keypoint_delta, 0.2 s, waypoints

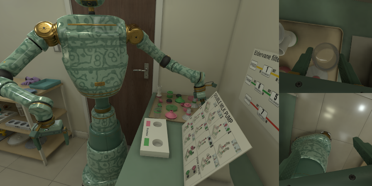R -411 502 522, 0 100 0, -96 0 -27, 110. L 423 457 807, 32 94 -12, -34 0 -94, 51. Base. Camera 1366, 0 40 91, 100 0 0

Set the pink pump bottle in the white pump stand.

R500500500 L453466498490501503499500478 B500500500
